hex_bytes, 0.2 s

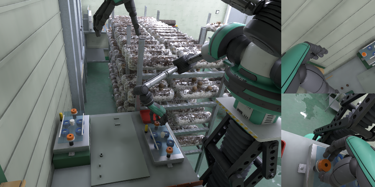R 132 638 832, -1 100 -1, 99 1 -13, 31, tips 15 24 125, 24 70 126, 6 70 125, -10 40 66, -21 39 59. L -58 114 577, 0 100 0, 98 0 22, 96, tips 15 12 123, 21 -106 124, 4 -106 125, -13 -107 122, -28 -104 102. Base. Camera 720, 3 48 87, 100 -6 0

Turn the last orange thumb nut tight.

8008008007FF7F9809B088018198008007E68008007F47F6800800800800800800800800800800800800000800800800800800800800800800800800800800800800800800800
